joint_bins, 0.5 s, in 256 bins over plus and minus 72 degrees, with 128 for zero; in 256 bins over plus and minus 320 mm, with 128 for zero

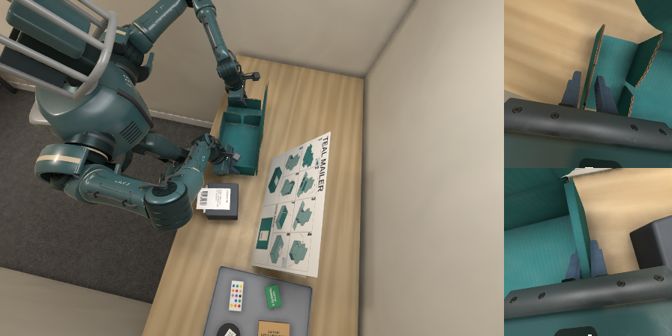R joints 112 18 -128 119 61 -62 114, 449 -72 811, 50 -2 -86, -5 -100 0, 9. L joints 118 46 -126 117 81 -72 66, 456 235 856, 27 17 -95, -4 -98 -19, 23. Torso joints 288. Base. Camera 490 -429 1655, 2 40 -92, 100 5 4

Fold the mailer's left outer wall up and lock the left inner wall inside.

128 128 128 128 128 128 128 15 128 128 128 128 128 128 128 36 128 128 128 128
